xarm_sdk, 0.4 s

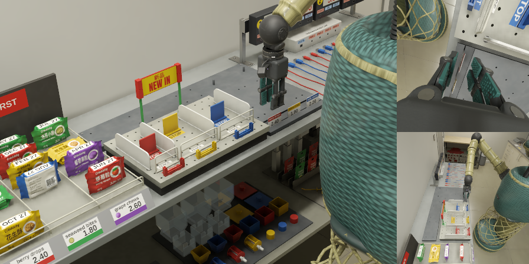R 510 -120 58, 0 1 -100, 100 -4 0, 32. Camera -570 1155 975, 64 -57 -52, -69 -73 -4
arm.set_servo_cartesian([509.8, -119.6, 58.4, -179.8, -0.6, 87.8])
arm.set_gripper_position(242)

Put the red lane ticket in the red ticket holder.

arm.set_servo_cartesian([510.2, -131.1, 21.9, -180.0, -0.1, 87.7])
